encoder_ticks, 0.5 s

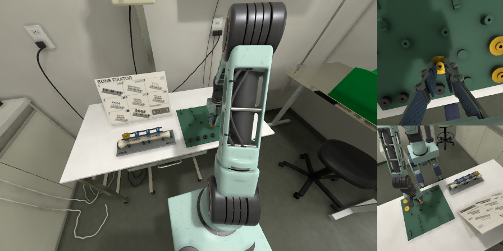R joints 17 33 -4 108 3 39 -23, 471 -169 818, 0 -1 -100, -1 -100 1, 17. Torso joints 289. Base. Camera -5 115 1421, 62 -16 -76, -26 -97 0
2245,2420,1999,3280,2082,2490,1788,17,289,0,0,2048

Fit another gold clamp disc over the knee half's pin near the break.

2089,2333,2007,3334,2069,2526,1958,0,289,0,0,2048
